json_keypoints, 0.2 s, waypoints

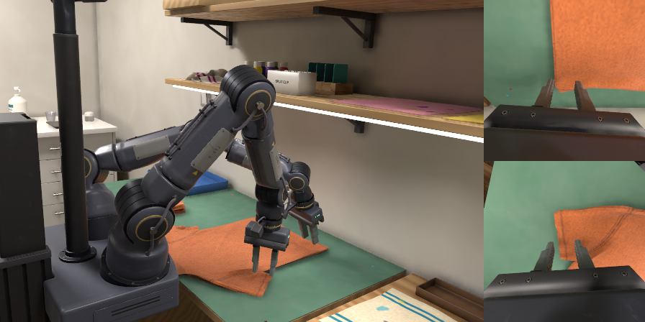R 387 -232 54, -3 4 -100, -58 82 5, 36. L 633 -159 60, 34 3 -94, 5 100 5, 36. Base. Camera -308 -1040 615, 58 78 -24, 80 -59 4
{"right": {"points": [389.9, -236.8, 173.4, 403.0, -254.6, 52.2, 370.8, -209.1, 54.9]}, "left": {"points": [591.8, -162.4, 173.2, 633.8, -131.0, 61.7, 631.3, -187.0, 59.1]}, "base": [0.0, 0.0, 0.000]}

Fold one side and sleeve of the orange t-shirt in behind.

{"right": {"points": [390.4, -237.1, 159.6, 403.4, -255.0, 38.4, 371.4, -209.3, 41.1]}, "left": {"points": [596.1, -168.1, 157.7, 637.9, -136.0, 46.3, 636.3, -192.0, 43.6]}, "base": [0.1, 0.0, 0.000]}
